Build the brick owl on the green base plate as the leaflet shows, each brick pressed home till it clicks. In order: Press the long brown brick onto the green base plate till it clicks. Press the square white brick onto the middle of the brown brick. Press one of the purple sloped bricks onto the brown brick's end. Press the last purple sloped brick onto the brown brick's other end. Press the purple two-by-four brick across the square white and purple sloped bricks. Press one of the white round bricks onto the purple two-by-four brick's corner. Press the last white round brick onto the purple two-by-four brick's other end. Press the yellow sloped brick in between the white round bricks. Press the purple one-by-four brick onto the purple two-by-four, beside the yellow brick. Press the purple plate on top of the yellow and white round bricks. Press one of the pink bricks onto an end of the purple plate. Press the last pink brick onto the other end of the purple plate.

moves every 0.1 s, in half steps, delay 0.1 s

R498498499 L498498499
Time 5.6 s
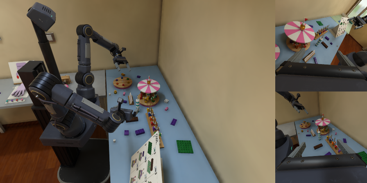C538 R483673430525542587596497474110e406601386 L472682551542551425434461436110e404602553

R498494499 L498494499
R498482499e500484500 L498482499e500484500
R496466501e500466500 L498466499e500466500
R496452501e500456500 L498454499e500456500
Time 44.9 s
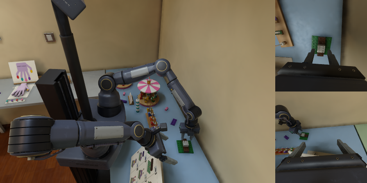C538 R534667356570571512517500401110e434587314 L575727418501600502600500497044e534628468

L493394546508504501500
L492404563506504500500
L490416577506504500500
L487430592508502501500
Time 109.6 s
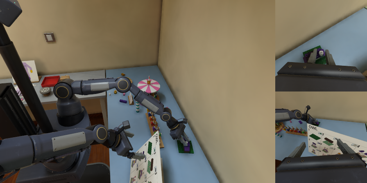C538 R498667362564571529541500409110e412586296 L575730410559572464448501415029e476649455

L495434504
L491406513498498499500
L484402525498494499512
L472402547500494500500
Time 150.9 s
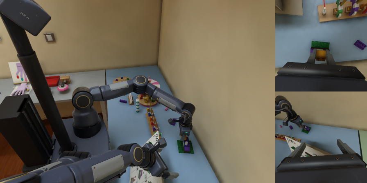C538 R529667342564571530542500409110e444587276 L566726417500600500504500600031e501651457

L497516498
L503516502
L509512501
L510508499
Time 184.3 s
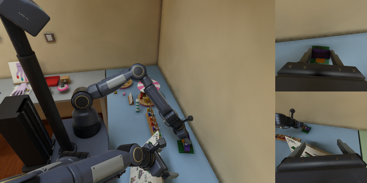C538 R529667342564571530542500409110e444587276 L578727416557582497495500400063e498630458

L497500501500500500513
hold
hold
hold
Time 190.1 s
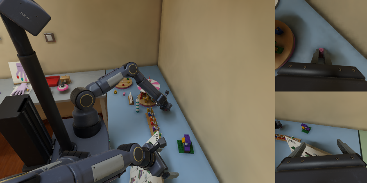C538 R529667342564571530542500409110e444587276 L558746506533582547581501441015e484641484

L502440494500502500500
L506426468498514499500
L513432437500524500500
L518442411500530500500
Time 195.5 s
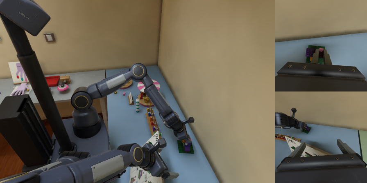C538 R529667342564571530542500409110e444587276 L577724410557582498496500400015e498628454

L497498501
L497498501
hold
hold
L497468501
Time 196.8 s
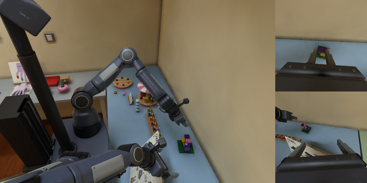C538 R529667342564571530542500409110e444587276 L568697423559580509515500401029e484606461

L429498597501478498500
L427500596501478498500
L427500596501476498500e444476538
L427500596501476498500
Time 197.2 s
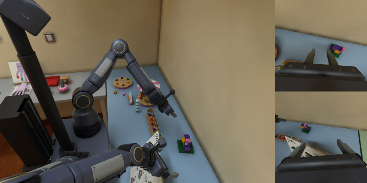C538 R529667342564571530542500409110e444587276 L553696444558579519531500405041e472598469

L427498596501478498500
L428498594502478497500
L426498598502478497500
L427500596501478498500
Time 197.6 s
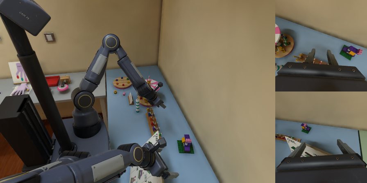C538 R529667342564571530542500409110e444586276 L538696464556578529546500411041e460593475

L426498598501476498500
L427498596502476497500
L425498596502476497500
L427498593503478499500
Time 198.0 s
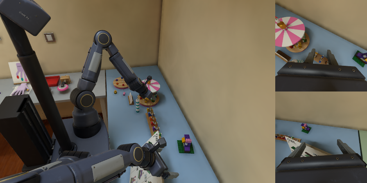C538 R529667342564571530542500409110e444586276 L523696484552576539560500420041e447589478

L425498596503478499500
L426498595502478497500
L426500595502476497500
L425498596503476499500
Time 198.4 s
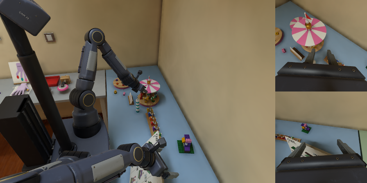C538 R529667342564571530542500409110e444586276 L508696504546575547572500431041e437587479

L425498596503476499500
L426498595504478498500
L425498592504478498500
L424498594503478499500
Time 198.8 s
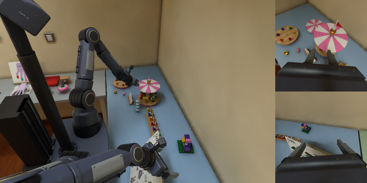C538 R529667342564571530542500409110e444586276 L493696524538574556583500444041e431586480

L423500595503476499500
L428512591503476499500
L431528586504478498500
L443556568504478498500
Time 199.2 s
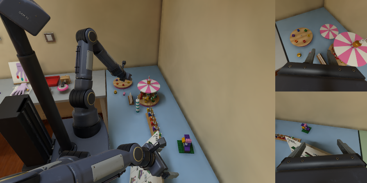C538 R529666342564571530542500409110e444586276 L477697544529572563591500458041e427588483

L454584551503476499500
L470602535503476499500
L479608522503478499500
L486600510503480499500
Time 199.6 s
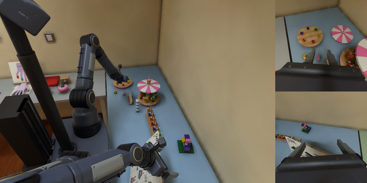C538 R529666342564571530542500409110e444586276 L467713556518571568596500474041e427601495

L493586503503484499500
L498570499503490499500
L499552497
L498528499
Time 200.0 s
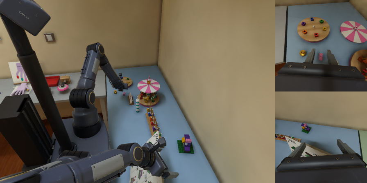C538 R529666342564571530542500409110e444586276 L466732558511570571599500485041e430619505

hold
hold
hold
hold
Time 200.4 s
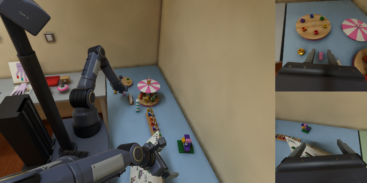C538 R529666342564571530542500409110e444586276 L466736558511570571599500485041e431623507

hold
L499498497
hold
L499498497
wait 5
L500514500
L502530501
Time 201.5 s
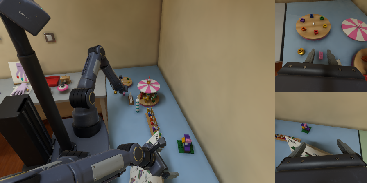C538 R529666342564571530542500409110e444586276 L466736558511570571599500485041e431623507

L500538500
L500534500
L501528498
L501520498
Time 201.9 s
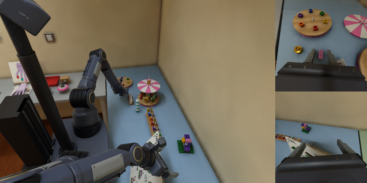C538 R529666342564571530542500409110e444586276 L466744558510570571599500485041e431629509

L498508499
hold
hold
L498498499500500500460
hold
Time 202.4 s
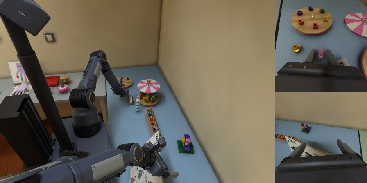C538 R529666342564571530542500409110e444586276 L466746558510570571599500485041e432632509

hold
hold
hold
hold
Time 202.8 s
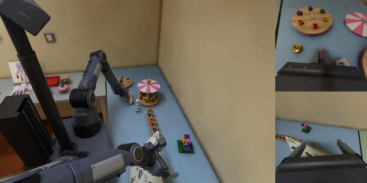C538 R529666342564571530542500409110e444586276 L466746558510570571599500485015e432632509

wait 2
L499468497
L501436498500502500500
L505406496500510500500
L508396491500518500500
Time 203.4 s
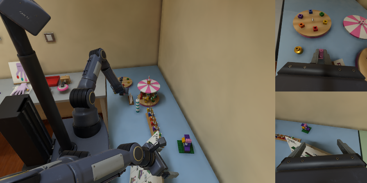C538 R529666342564571530542500409110e444586276 L466740558511570571599500485015e431626508

L514390483500522500500
L522392474500522500500
L531396463500524500500
L541404453500524500500
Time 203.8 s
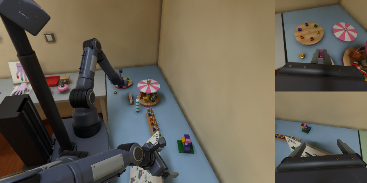C538 R529666342564571530542500409110e444586276 L470718555521570569596500471015e427606499

L547414443500522500500
L556424434500522500500
L560438427500522500500
L567448420500524500500
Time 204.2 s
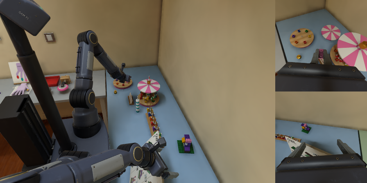C538 R529666342564571530542500409110e444586276 L479700543531570565590501456015e426591486

L569460416498522499500
L570468415498522499500
L572476413501522498500
L573484411501524498500
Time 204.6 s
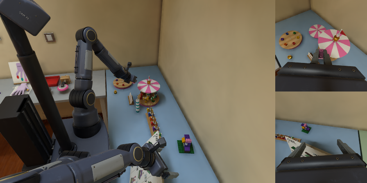C538 R529666342564571530542500409110e444586276 L494691526542570558581500442015e428585478

L573490411500524500500
L573494411500524500500
L574498410500522500500
L575498408500522500500
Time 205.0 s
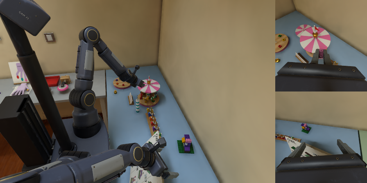C538 R529667342564571530542500409110e444586276 L509688508551569551570500429015e433584477

L573498411498522499500
L571498410498524499500
L572500409500524500500
L571498410500524500500
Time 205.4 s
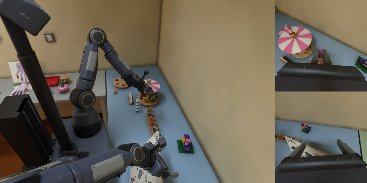C538 R529667342564571530542500409110e444586276 L525688489559570541558500418015e443587478

L571498410498522499500
L572500409498522499500
L573502407501524498500
L572502409501524498500
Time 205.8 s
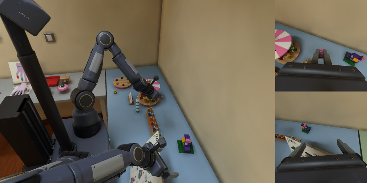C538 R529667342564571530542500409110e444586276 L541689470564570531544500410015e455591476

L568504411500522500500
L570510407498522499500
L568516411498522499500
L568522411500524500500e565544478
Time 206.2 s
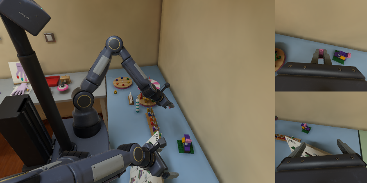C538 R529667342564571530542500409110e444586276 L556690451569570520528500404015e468597472

L566528414500524500500
L565540416501524498500
L558554426499522497500
L549568436498522499500
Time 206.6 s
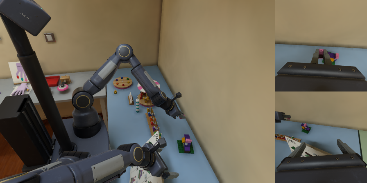C538 R529667342564571530542500409110e444587276 L570697432571570509512500401015e482607467

L531574456500520500500
L515574477500516500500
L504564491498510499500
L499552497
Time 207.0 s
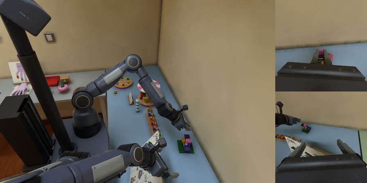C538 R529667342564571530542500409110e444587276 L578712422572570499498500400015e492620463

L497532501
L496520502
L497510501
L499504502
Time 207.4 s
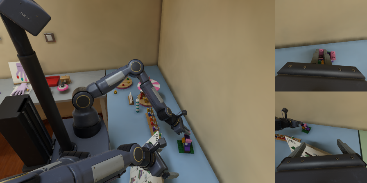C538 R529667342564571530542500409110e444587276 L578720422572570497496499400015e494628465

hold
hold
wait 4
L496498502
hold
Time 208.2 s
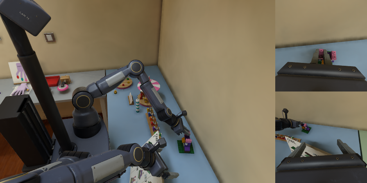C538 R529667342564571530542500409110e444587276 L578721422572570497496500400015e494628465

hold
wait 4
L500504500
L500508500503500499500
hold
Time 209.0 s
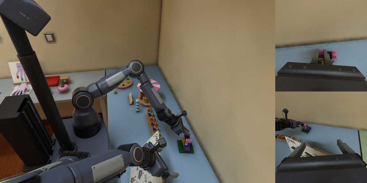C538 R529667342564571530542500409110e444587276 L578721422572570497496500400015e494629465

L497502501
L497502501
L497504501
L499506502
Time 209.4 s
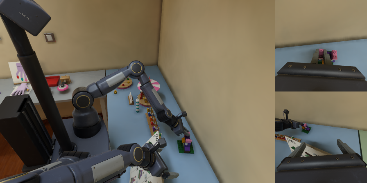C538 R529667342564571530542500409110e444587276 L578722422572570498496501400015e494630465

L499506502
L499510502499500502500
L497512501
hold
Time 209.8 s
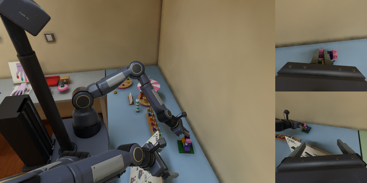C538 R529667342564571530542500409110e444587276 L578723422572570497496500400015e495630465

hold
L497504501
L497500501500500500514
hold
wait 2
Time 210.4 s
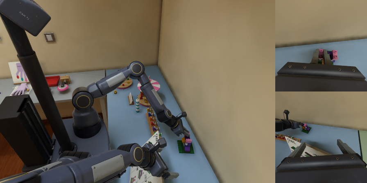C538 R529667342564571530542500409110e444587276 L578723422572570497496500400015e495630465

hold
hold
hold
hold
L499470502
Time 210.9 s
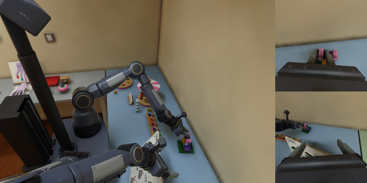C538 R529667342564571530542500409110e444587276 L578723422572570497496500400029e495631465

L494442501
L473426501
L447428501499500502540
L426436504499500502540
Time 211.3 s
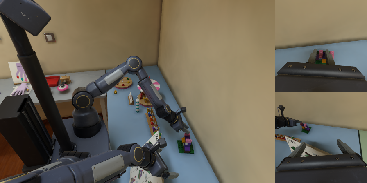C538 R529667342564571530542500409110e444587276 L575712422572570497496500400029e491622465

L416448504499500502540
L416460504502500501540
L428466503502500501540
L441472502500500500536
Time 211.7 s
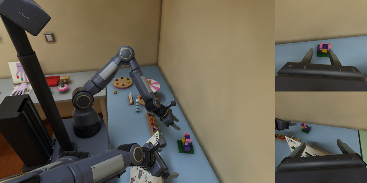C538 R529667342564571530542500409110e444587276 L558702423571570497496501400061e481609470

L456480502499500502500
L473488501
hold
hold
